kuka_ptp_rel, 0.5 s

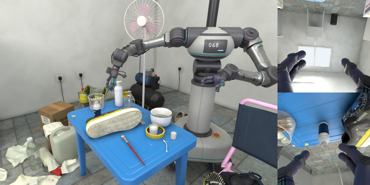R joints 132 111 44 96 -123 -69 -39, 236 -534 620, 23 -35 -91, 83 56 -1, 41, tips 0 -27 96, 8 26 97, -8 26 97. L joints 39 24 107 117 -17 42 151, 349 -70 690, 72 -67 -14, 68 73 0, 50, tips 0 31 96, 8 -31 97, -8 -31 97. Torso joints 76. Camera 1055 -283 904, -93 -11 -35, -12 99 0

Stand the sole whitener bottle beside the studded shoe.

END
